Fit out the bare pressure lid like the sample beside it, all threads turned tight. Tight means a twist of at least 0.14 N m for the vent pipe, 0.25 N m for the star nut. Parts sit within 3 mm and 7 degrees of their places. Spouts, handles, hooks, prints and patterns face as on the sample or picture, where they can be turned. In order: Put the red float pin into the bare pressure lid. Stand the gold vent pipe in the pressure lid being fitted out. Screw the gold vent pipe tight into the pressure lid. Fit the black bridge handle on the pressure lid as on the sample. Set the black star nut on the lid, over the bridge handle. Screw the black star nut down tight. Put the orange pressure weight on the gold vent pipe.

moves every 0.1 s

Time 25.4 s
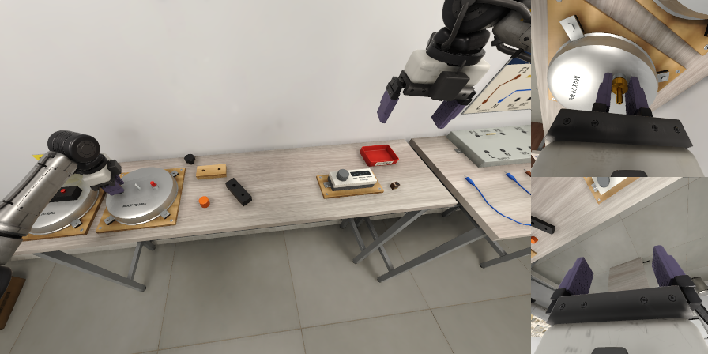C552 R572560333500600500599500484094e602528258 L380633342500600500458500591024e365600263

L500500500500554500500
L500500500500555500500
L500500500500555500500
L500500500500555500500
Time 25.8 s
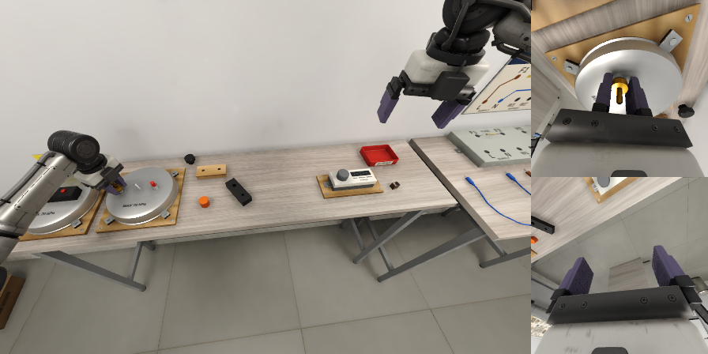C552 R572560333500600500599500484094e602528258 L380633342500600500541500591024e365599263

L501500500500555500500
L500500500500555500500
L500500500500555500500e498493500
L500500500500555500500
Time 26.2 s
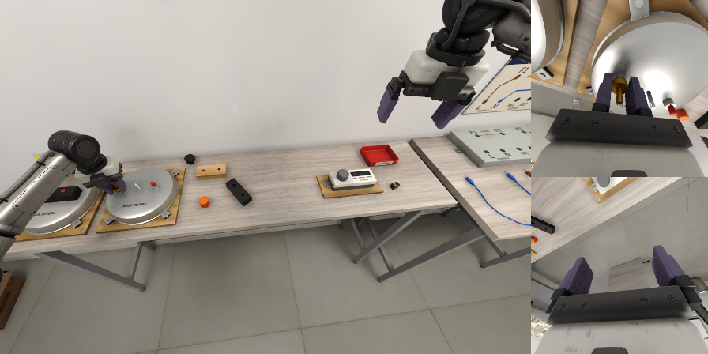C552 R572560333500600500599500484094e602528258 L380633342500600500593500536024e364597263

L500500500500555500500
L500500500500555500500
L500500500500555500500
L500500500500555500500
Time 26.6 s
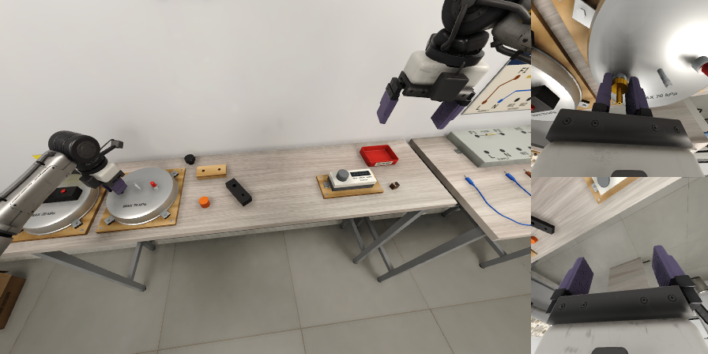C552 R572561333500600500599500484094e602528258 L380634342500600500592500460024e364596263

L500500500500555500500
L500500500500555500500
L500500500500555500500
L500501500500555500500
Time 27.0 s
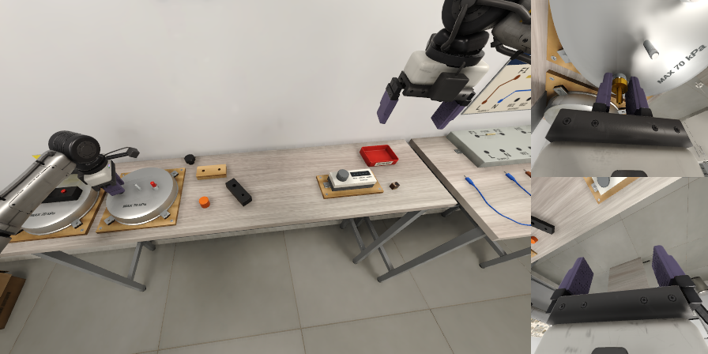C552 R572561333500600500599500484094e602528258 L380634342500600500546500411024e363595263

L500501500500555500500
L500501500500555500500e498494500
L500501500500555500500
L500501500500555500500
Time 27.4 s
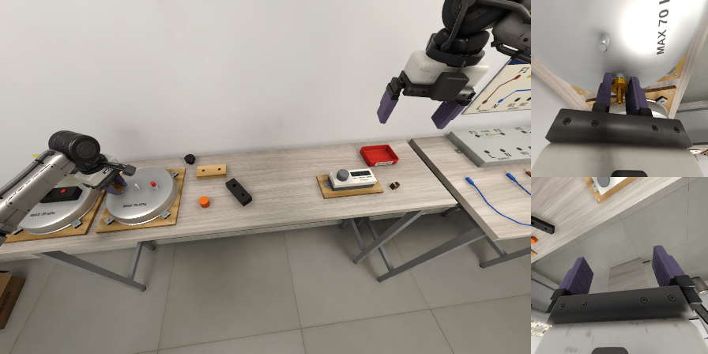C552 R572561333500600500599500484094e602528258 L381633342500600500471500404024e363593263

L500501500500554500500
L500501500500555500500
L500501500500555500500
L500501500500554500500
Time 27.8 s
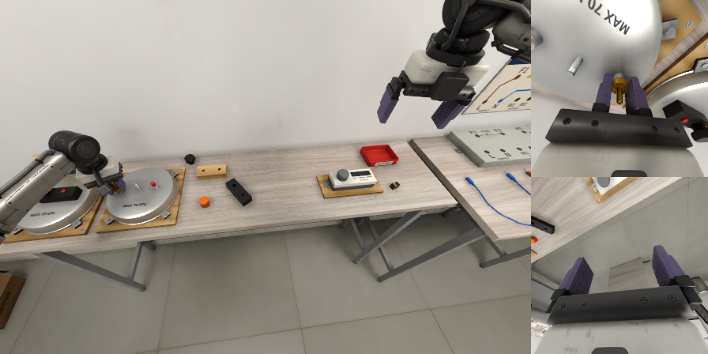C552 R572561333500600500599500484094e602528258 L380634342500600500408500461024e363592263

L500501500500546500500
L500501500500536500500
L500501500500521500500
hold
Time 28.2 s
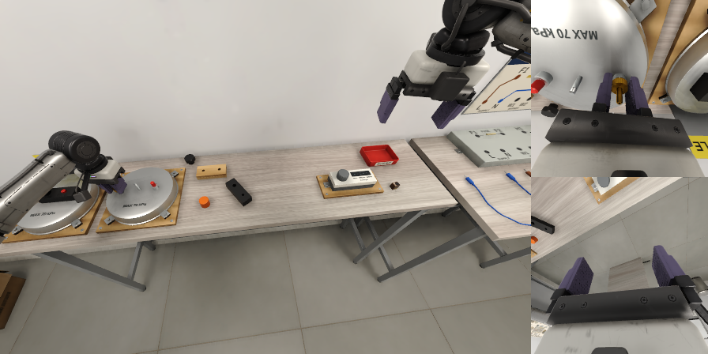C552 R572561333500600500599500484094e602528258 L380634342500600500400500503024e362592263

hold
hold
L500501500500500500510
L500501500500500500508
hold
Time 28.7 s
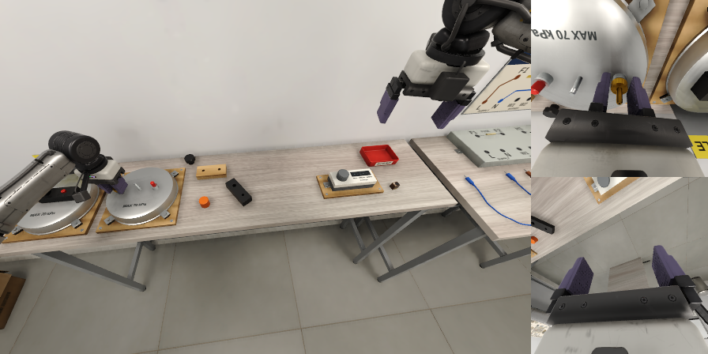C552 R572561333500600500599500484094e602528258 L380634342500600500400500503033e362592263

hold
L500499501500492500500
L500499501500479500500
L500500500500464500500
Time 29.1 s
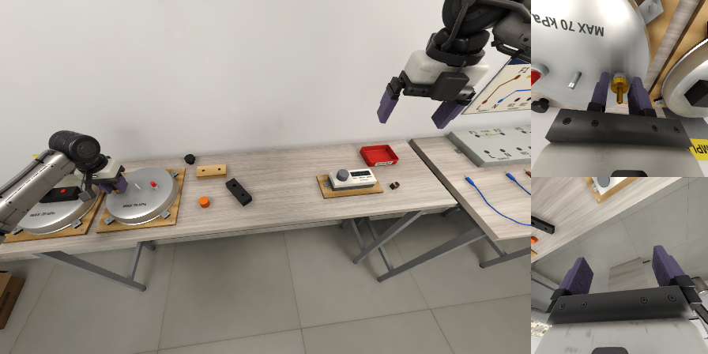C552 R572561333500600500599500484094e602528258 L380634342500600500401500484032e363592263

L500500499500452500500
L500500500500444500500e499498498
L500500500500441500500
L500500501500441500500
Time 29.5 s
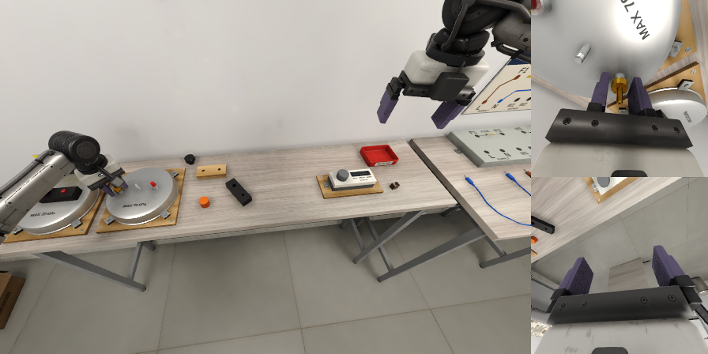C552 R572561333500600500599500484094e602528258 L380634342500600500441500419032e363592263

L500500500500441500500
L500500500500442500500
L500500500500442500500
L500500500500441500500
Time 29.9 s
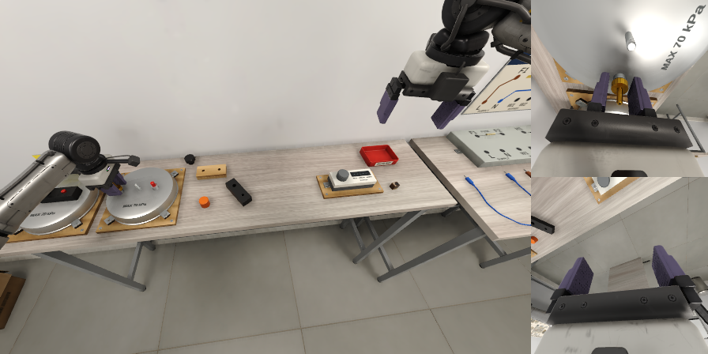C552 R572561333500600500599500484094e602528258 L380634342500600500519500402032e363594263

L500500500500441500500
L500500500500441500500
L500500500500441500500
L501500500500442500500
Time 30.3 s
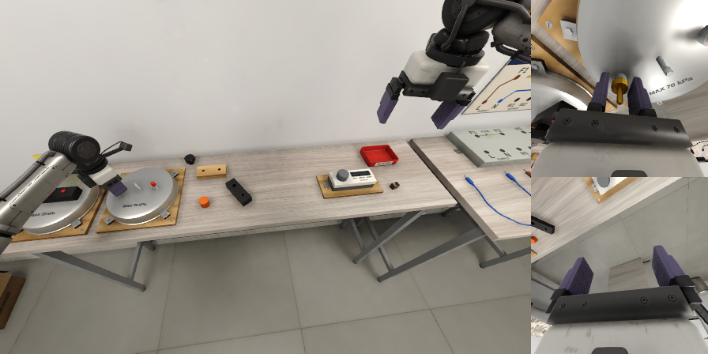C552 R572561333500600500599500484094e602528258 L380634342500600500580500440032e363595263

L501500500500442500500e500501499
L500501500500441500500
L499500500500441500500
L500500500500441500500
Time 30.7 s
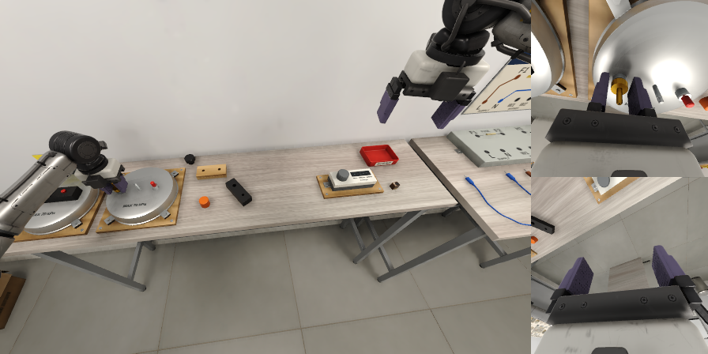C552 R572561333500600500599500484094e602528258 L380634342500600500596500528032e364596263

L500500500500441500500
L500500500500441500500
L500500500500442500500
L500500500500442500500e501502500
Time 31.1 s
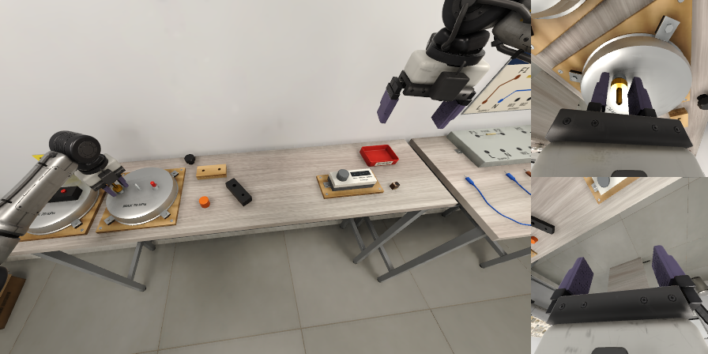C552 R572561333500600500599500484094e602528258 L380634342500600500544500590032e365599263

L500500500500441500500
L500499500501446500500
L500500500500455500500
L500500500500469500500
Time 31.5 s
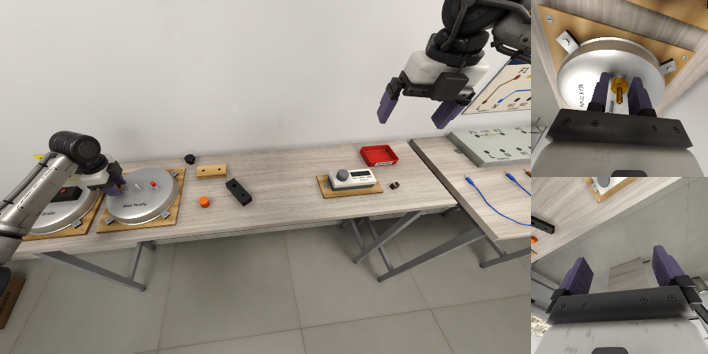C552 R572561333500600500599500484094e602528258 L380634342500600500476500597032e365600263

hold
L500500500500496500500
hold
L500500500500500500493
hold
L500500500
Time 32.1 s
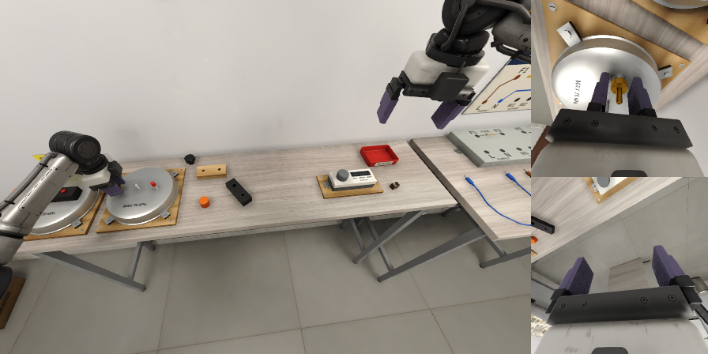C552 R572561333500600500599500484094e602528258 L380634342500600500468500595032e366600263

hold
hold
L500500500500500500493
hold
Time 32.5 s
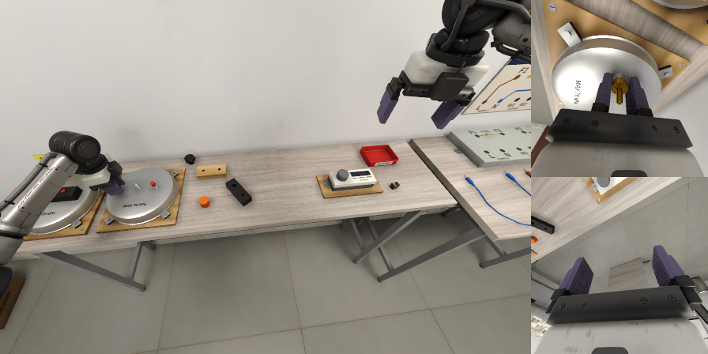C552 R572561333500600500599500484094e602528258 L380634342500600500469500595025e365600263

L500500500500500500493
L500500500500508500500
L500500500500521500500
L500500500500536500500
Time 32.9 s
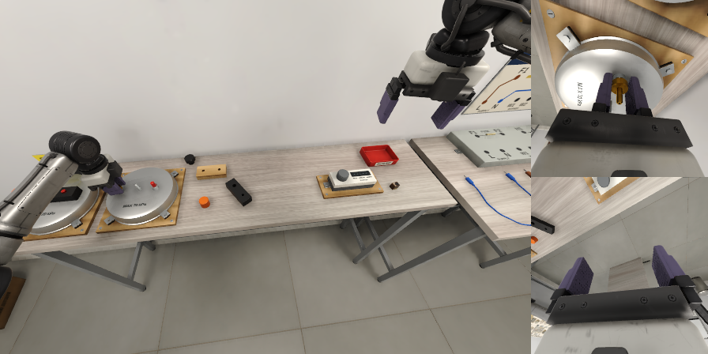C552 R572561333500600500599500484094e602528258 L380634342500600500481500598024e365600263

L500500500500548500500
L500500500500556500500
L500500500500559500500
L500500500500559500500e497493500
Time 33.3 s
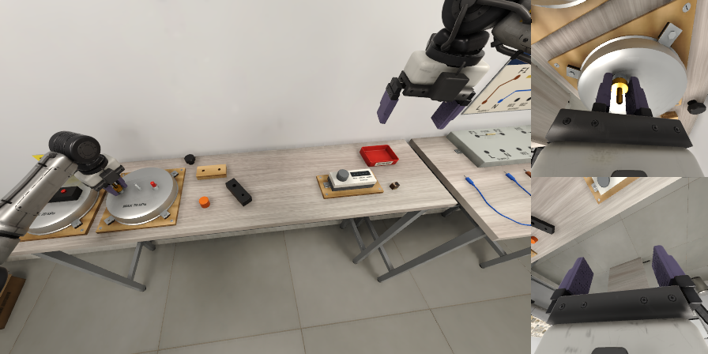C552 R572561333500600500599500484094e602528258 L380634342500600500552500585024e365599263

L500500500500558500500
L500500500500558500500
L500500500500559500500
L500500500500559500500
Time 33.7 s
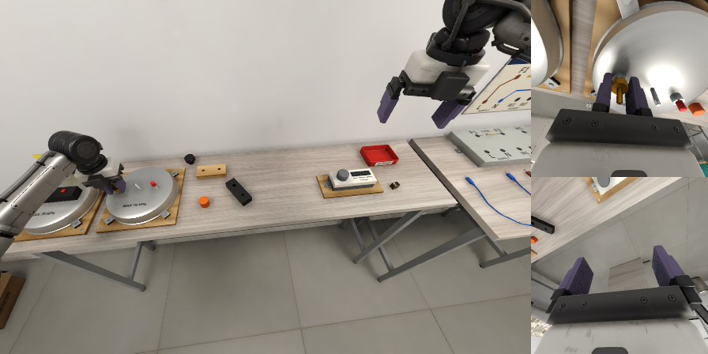C552 R572560333500600500599500484094e602528258 L380634342500600500595500530024e364596263

L500500500500559500500
L500500500500559500500
L500500500500559500500
L500500500500559500500e499495501
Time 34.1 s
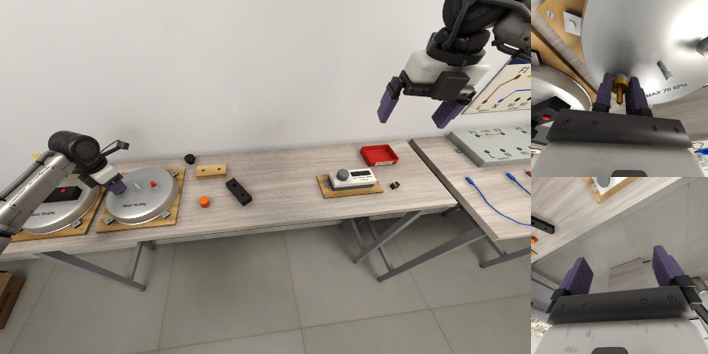C552 R572560333500600500599500484094e602528258 L380634342500600500581500441024e363595262

L500500500500559500500
L500501500500559500500
L500501500500559500500
L500501500500558500500
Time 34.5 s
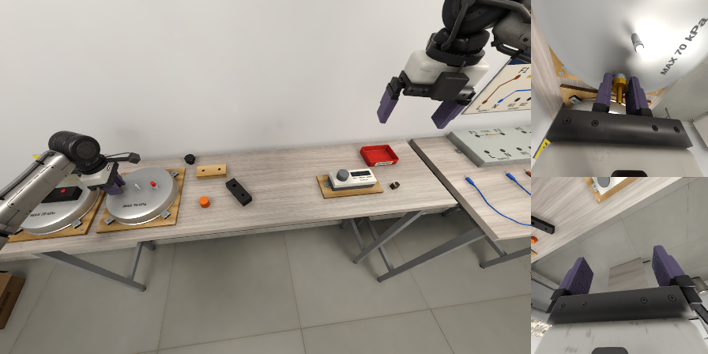C552 R572561333500600500599500484094e602528258 L380634342500600500511500401024e363594263

L500501500500558500500
L500501500500559500500
L500501500500559500500e498493499
L500501500500559500500
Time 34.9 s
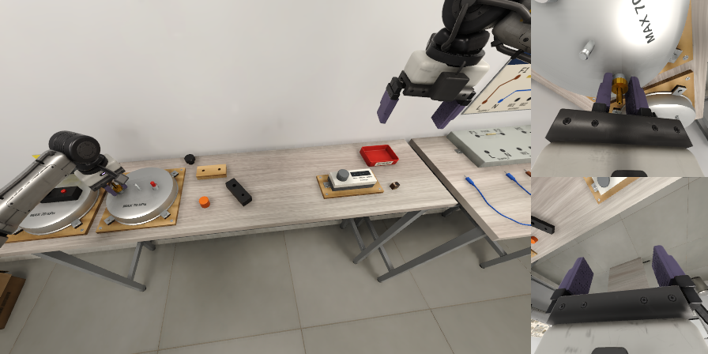C552 R572561333500600500599500484094e602528258 L380634342500600500434500425024e363592263

L500501500500559500500
L500501500500554500500
L500501500500545500500
L500501500500531500500
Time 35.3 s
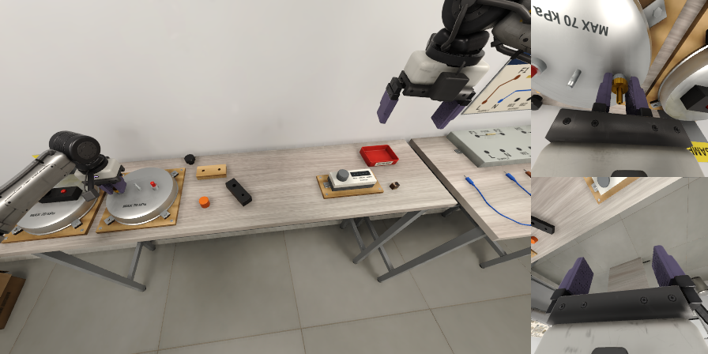C552 R572561333500600500599500484094e602528258 L380634342500600500401500483024e362591263

L500501500500515500500
hold
hold
L500501500500500500510
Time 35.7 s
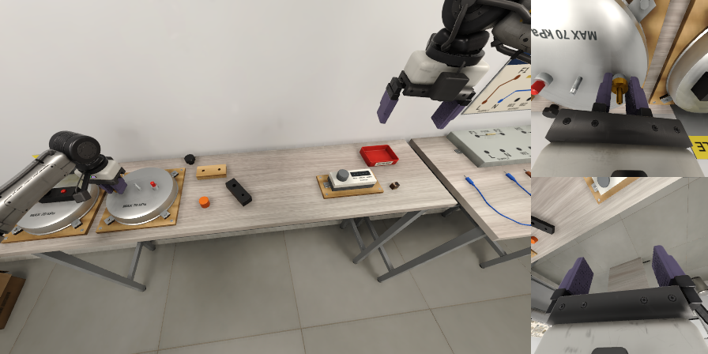C552 R572561333500600500599500484094e602528258 L380634342500600500400500503024e362591263

L500501500500500500508
hold
hold
hold
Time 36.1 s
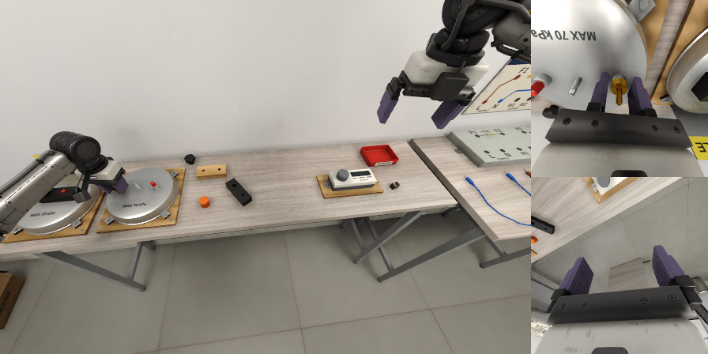C552 R572561333500600500599500484094e602528258 L380634342500600500400500504032e362591263

hold
L500499501501497500500
L500499500501486500500
L500500500500472500500
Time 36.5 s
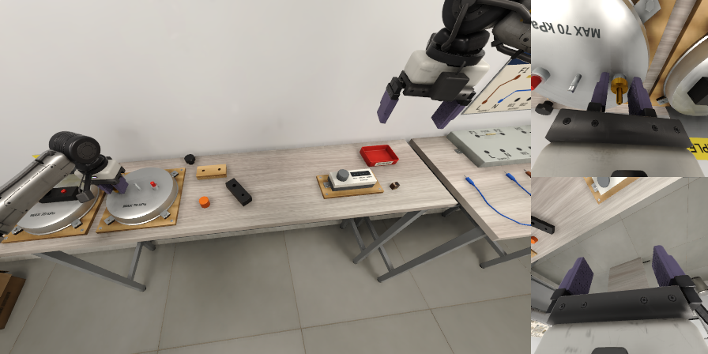C552 R572561333500600500599500484094e602528258 L380634342500600500400500491032e362591262

L500500500500457500500
L501500500500447500500
L500500500500442500500
L500500500500441500500
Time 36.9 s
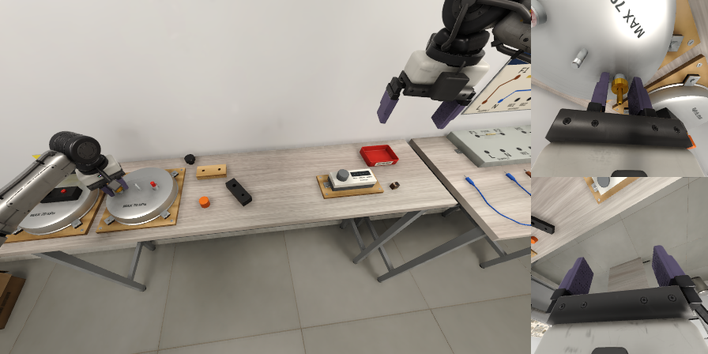C552 R572561333500600500599500484094e602528258 L380634342500600500426500433032e363593263

L500500500500441500500
L500500500500441500500e500500500
L500500500500442500500
L499500500500442500500
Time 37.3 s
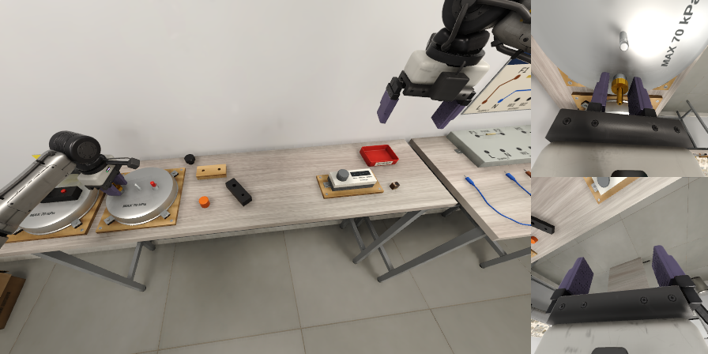C552 R572561333500600500599500484094e602528258 L380634342500600500509500400032e363593263

L500500500500441499500
L500500500500441500500
L500500500500441500500
L500501500500441500500
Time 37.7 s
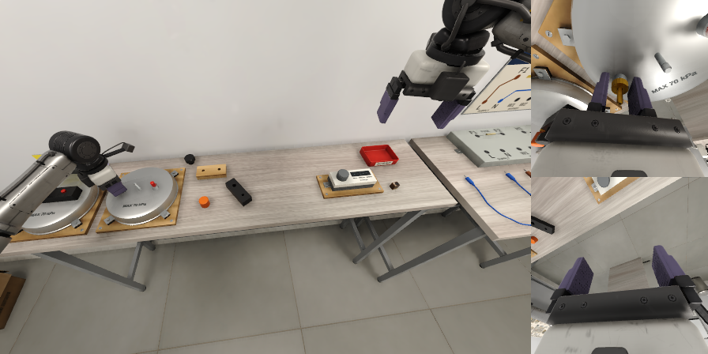C552 R572561333500600500599500484094e602528258 L380634342500600500580500440032e363595263

L501500500500442500500
L501500500500442500500e500500499
L500500500500441500500
L499500500500441500500
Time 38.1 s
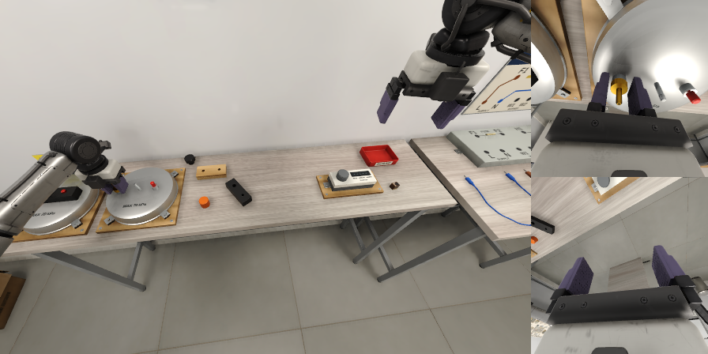C552 R572561333500600500599500484094e602528258 L380634342500600500598500518032e364596263

L500500500500442500500
L500500500500441500500
L500500500500441500500
L500500500500441500500
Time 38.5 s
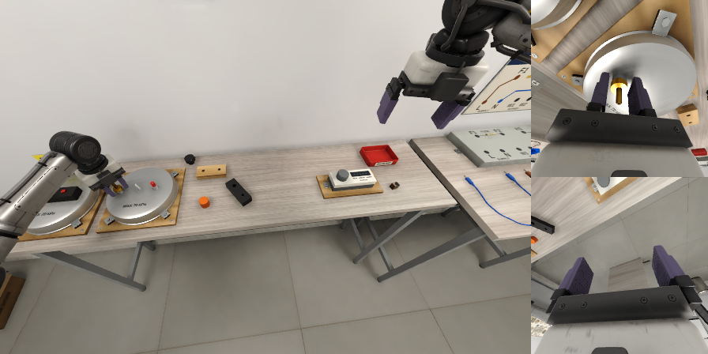C552 R572561333500600500599500484094e602528258 L380634342500600500553500585032e364598263

L500500500500441500500
L500500500501443500500
L500500500500451500500e500501499
L500500499500461500500
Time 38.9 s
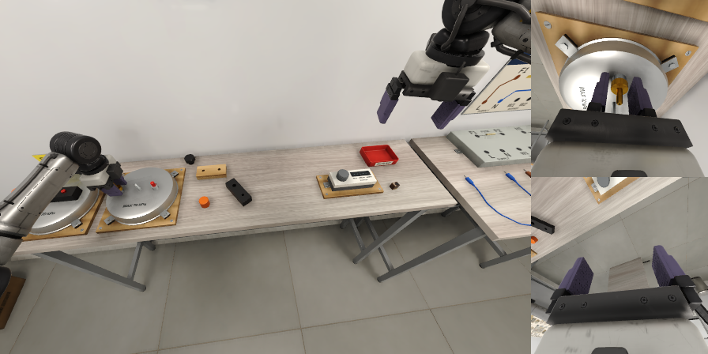C552 R572561333500600500599500484094e602528258 L381634342500600500482500598032e365600263

L500499500500477500500
hold
hold
L500500500500500500493
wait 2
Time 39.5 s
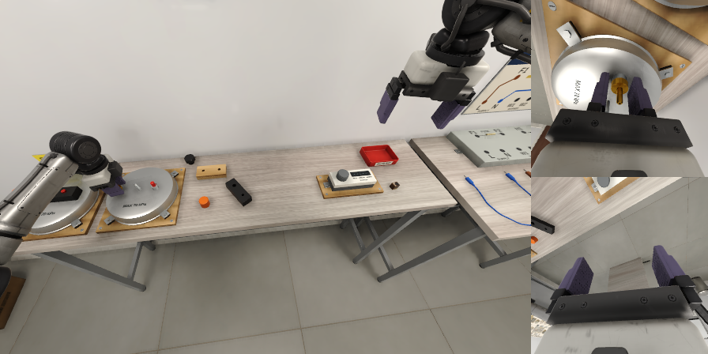C552 R572561333500600500599500484094e602528258 L381634342500600500468500595032e365600263

hold
hold
L500500500500501500493
hold
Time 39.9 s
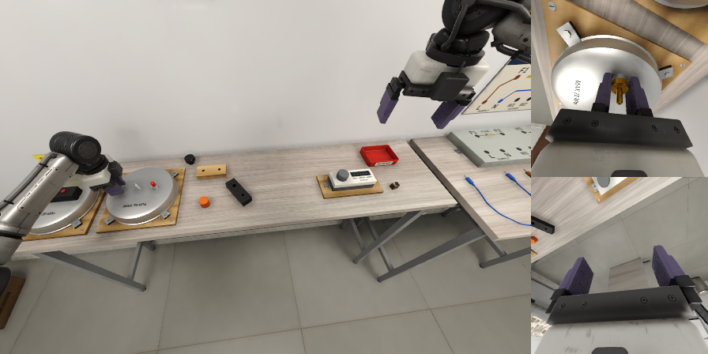C552 R572561333500600500599500484094e602528258 L381634342500600500469500595024e365600263

L500500500500500500493
L500500500500502500500
L500500500500514500500
L500500500500528500500
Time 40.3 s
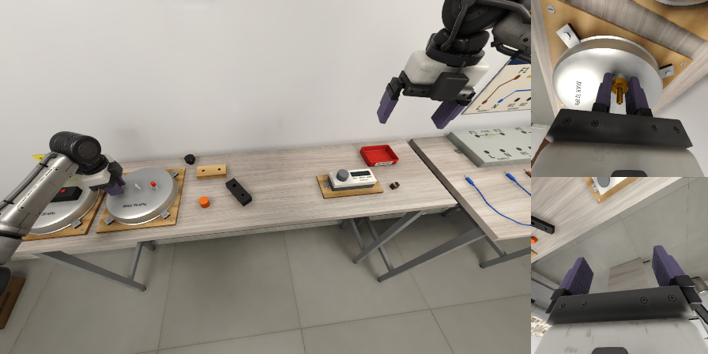C552 R572561333500600500599500484094e602528258 L381634342500600500476500597024e365600263

L500500500500543500500
L500500500500552500500
L500500500500557500500
L500500500500559500500
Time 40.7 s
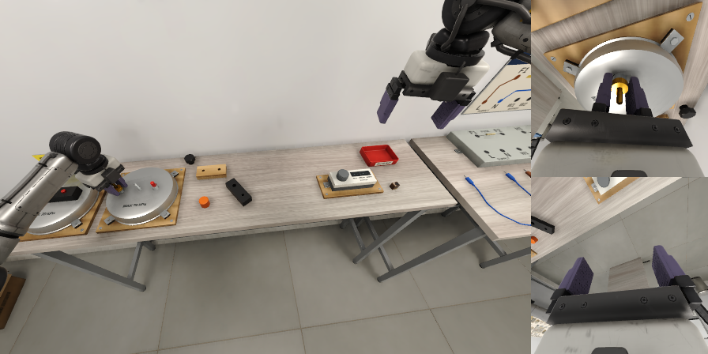C552 R572561333500600500599500484094e602528258 L381634342500600500542500591024e365598263

L500500500500559500500
L500500501500559500500
L500500501500559500500
L500500501500559500500
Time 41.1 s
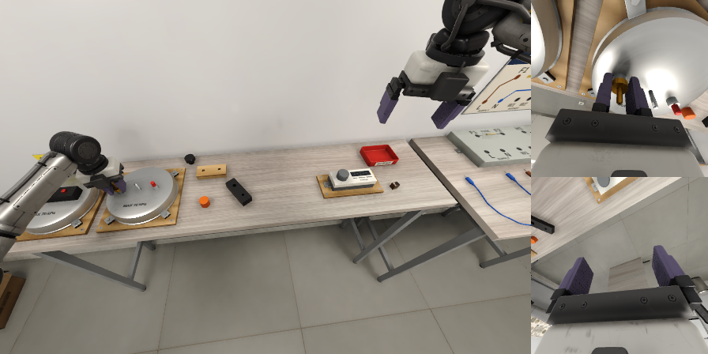C552 R572561333500600500599500484094e602528258 L380634342500600500596500529024e364597263

L500500501500559500500
L500500501500558500500e498493500
L500500501500558500500
L500500501500559500500
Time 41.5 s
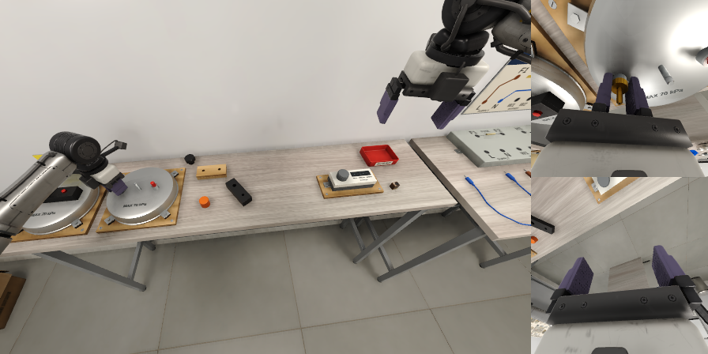C552 R572561333500600500599500484094e603528258 L380634342500600500591500459024e363595263

L501500501500559500500
L501500501500559500500
L501500500500559500500
L501500500500559500500
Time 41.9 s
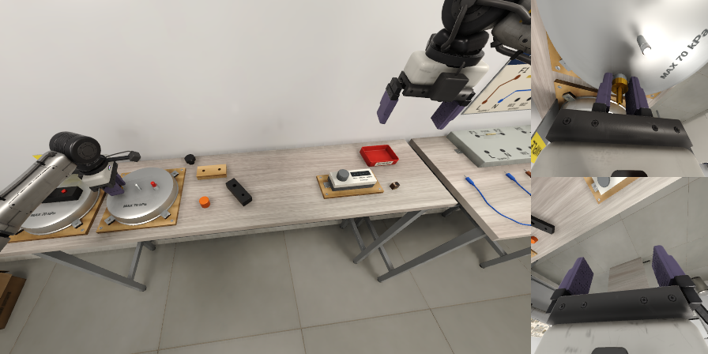C552 R572561333500600500599500484094e603528258 L380634342500600500521500402024e363594263

L501500500500559500500
L501500500500559500500
L501500500500559500500
L501500500500559500500
